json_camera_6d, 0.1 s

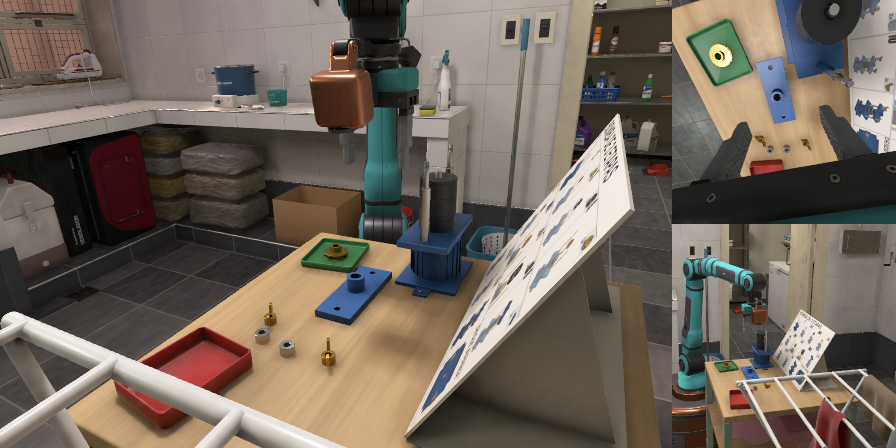R 57 -96 657, 4 93 36, 87 14 -46, 74. Camera 1170, -5 -93 -36
{"arm": {"position": [0.057, -0.096, 0.657], "rotation": [0.483, -0.333, 0.810, 0.874, 0.140, -0.465], "gripper": 0.074}}

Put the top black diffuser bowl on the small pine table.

{"arm": {"position": [0.101, -0.147, 0.659], "rotation": [0.483, -0.336, 0.808, 0.874, 0.139, -0.465], "gripper": 0.074}}
